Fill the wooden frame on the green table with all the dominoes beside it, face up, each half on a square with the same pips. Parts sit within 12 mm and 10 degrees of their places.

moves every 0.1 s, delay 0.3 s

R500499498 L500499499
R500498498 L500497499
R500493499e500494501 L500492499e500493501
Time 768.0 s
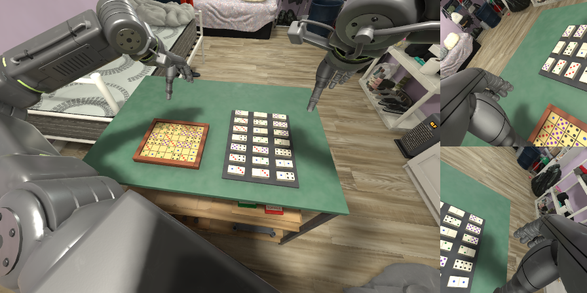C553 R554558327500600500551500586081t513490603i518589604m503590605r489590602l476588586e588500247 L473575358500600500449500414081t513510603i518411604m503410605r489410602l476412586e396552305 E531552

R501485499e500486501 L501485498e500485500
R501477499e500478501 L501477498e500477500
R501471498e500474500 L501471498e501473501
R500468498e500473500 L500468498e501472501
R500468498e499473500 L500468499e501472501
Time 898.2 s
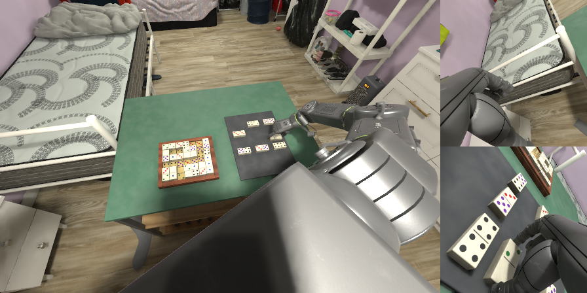C557 R570670373498598519401500487037t513506605i513574606m506536554r492534549l482534544e595580314 L373573257500600500557500418081t513510603i518411604m503410605r489410602l476412586e390550166 E465557

R475475487500489501500
R455484480500481501500i501488500m500501499r499501499l500500499
R441488474500475501500
R432491470500471500500
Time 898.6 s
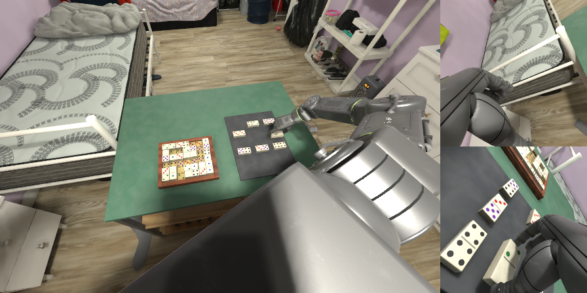C557 R567662372497598519401501484037t513505604i513573605m506537553r492534548l482535543e599571314 L373573257500600500557500418081t513510603i518411604m503410605r489410602l476412586e390550166 E465557

R429493468500470500500
R428495468500469500500
R428496468500469501500e475525514
R429497469500469501500e468527517
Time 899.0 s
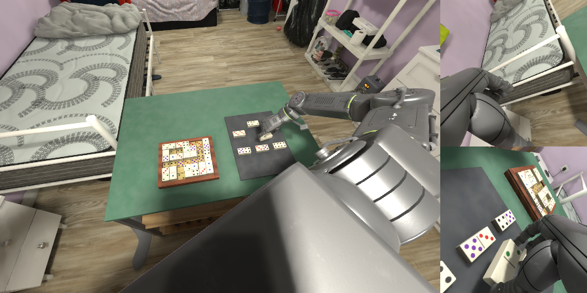C557 R547658363492598517410500456038t513505604i513573606m506538553r491535547l481535543e597572315 L373573258500600500557500418081t513510603i518411604m503410605r489410602l476412586e390550166 E465557

R429497469500470501500
R429498469500470500500
R428499468500470500500
R428501468500470500500e440524520
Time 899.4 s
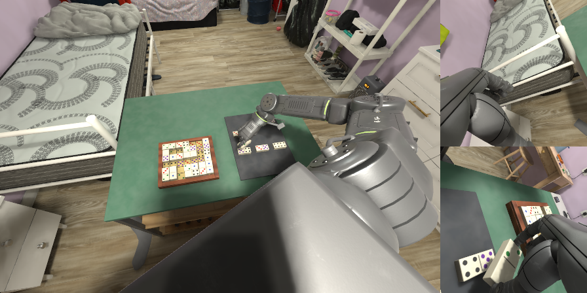C557 R519657351485598513436500423038t513505604i513573606m506538553r491535547l481535542e587581320 L373573257500600500557500418081t513510603i518411604m503410605r489410602l476412586e390550166 E465557

R428502468500470501500e433512524
R428503469500470501500e426500526
R430503469500470500500e419493523
R433504471500471500500e417490516
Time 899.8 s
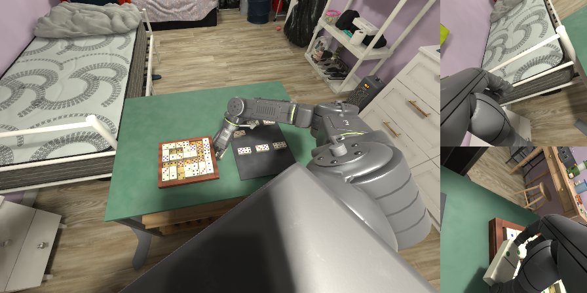C557 R497657341482598507463500407038t513505604i513573606m506538553r491535547l481535542e568590327 L373573257500600500557500418081t513510603i518411604m503410605r489410602l476412586e390550166 E465557

R439506473500473500500e417488508
R450508478500478500500e428491500
R463508483500484500500e443494495
R479505490501491501500e466497495
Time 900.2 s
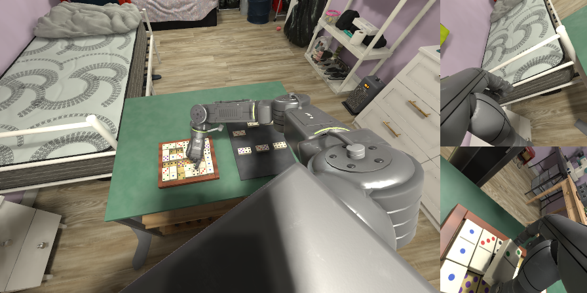C557 R471659329481598499502500400038t513505604i513573606m506538553r491535547l481535542e540587333 L373573257500600500557500418081t513510603i518411604m503410605r489410602l476412586e391550165 E465557

R491502495
hold
hold
hold
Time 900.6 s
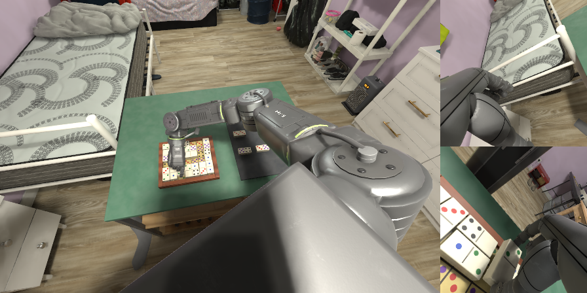C557 R461661325481598497517500401038t513505604i513573606m506538553r491535547l481535542e526586332 L373573257500600500557500418081t513510603i518411604m503410605r489410602l476412586e391550165 E465557

hold
hold
R502500500
hold
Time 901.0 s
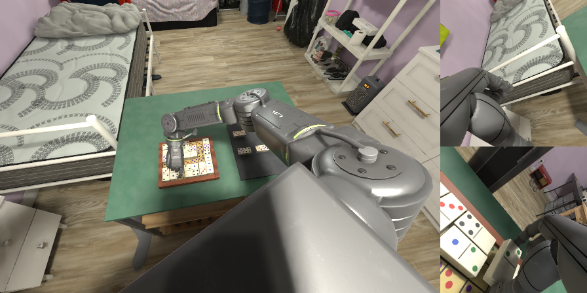C557 R460662325481598497517500401038t513505604i513573606m506538553r491535547l481535542e526586332 L373574257500600500557500418081t513510603i518411604m503410605r489410602l476412586e391551165 E465557

hold
hold
R502502500500499500500
R502506500e494500499
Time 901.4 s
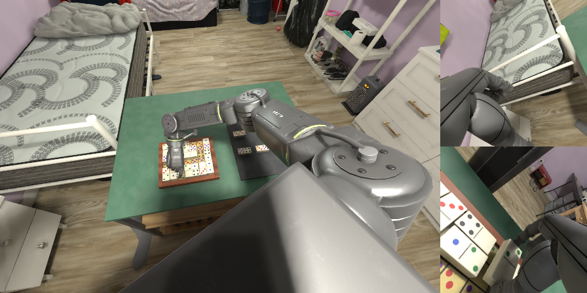C557 R460662325481598497517500401038t513505604i513573606m506538553r491535547l481535542e526586332 L373574257500600500557500418081t513510603i518411604m503410605r489410602l476412586e391551165 E465557

R502511500499498500500e489499498
R502514500t500509500i500491500r500501500e490502496
R502512500t500503500i500497500
R501508500t500499500i500501500r500499500
R501504500t500499500i500501500r500499500
